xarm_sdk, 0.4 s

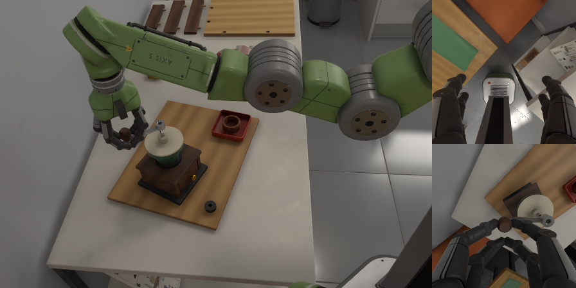R 505 -586 231, 2 -1 -100, -99 13 -3, 18, tips 19 -16 146, 18 18 146, -18 5 145, -18 -4 145. L 512 -57 147, 0 0 -100, 0 -100 0, 126, tips 18 74 147, 18 -74 147, -18 -74 147, -18 74 147. Base. Camera 644 -6 832, -35 -56 -76, -80 59 -7
right.set_servo_cartesian([505.0, -585.6, 231.1, -178.5, -0.4, -97.4])
right.set_gripper_position(123)
right.move_thumb(18.9, -15.7, 145.7)
right.move_index(18.4, 18.5, 145.9)
right.move_middle(-18.4, 5.4, 145.2)
right.move_ring(-18.4, -4.3, 145.3)
left.set_servo_cartesian([512.3, -57.0, 146.5, 180.0, 0.0, 0.1])
left.set_gripper_position(850)
left.move_thumb(18.4, 74.0, 146.6)
left.move_index(18.4, -74.1, 146.5)
left.move_middle(-18.4, -74.1, 146.5)
left.move_ring(-18.4, 74.1, 146.5)
base.move(0.0, 0.0, 0.0)

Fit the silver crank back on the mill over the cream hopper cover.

right.set_servo_cartesian([505.2, -586.3, 214.6, -178.5, -0.4, -97.4])
right.set_gripper_position(22)
right.move_thumb(18.8, 5.8, 135.1)
right.move_index(18.4, -13.0, 130.3)
right.move_middle(-18.4, -22.9, 127.0)
right.move_ring(-18.4, 24.7, 126.3)
left.set_servo_cartesian([512.4, -57.1, 146.4, 179.9, 0.0, 0.1])
